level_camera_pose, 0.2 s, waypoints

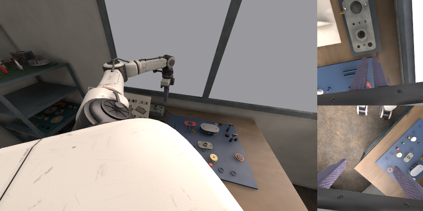R 346 162 45, 0 100 0, -34 0 94, 128. L 53 431 627, 0 100 0, 31 0 95, 14. Base. Head 70 38. Camera 585, 0 61 79, 100 0 0
R587540261500600500466500594128 L513608407500600500531500595014 B500500500 E500500

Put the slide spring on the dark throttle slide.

R587541261 L520612404500600500531500595014
